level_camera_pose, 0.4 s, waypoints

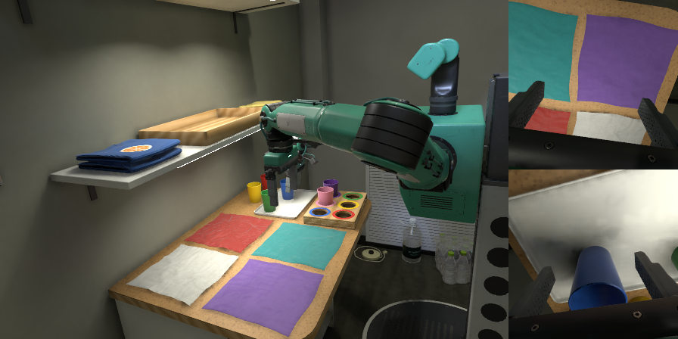R 121 533 1423, -15 99 9, -51 0 -86, 94. L 48 342 862, 0 100 0, -51 0 -86, 110. Base. Camera 601, -3 30 95, 100 10 0
R530633606485599509449500414094 L512585466500600500449500414110 B500500500

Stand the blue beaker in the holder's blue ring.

R524634609485598509449500414091
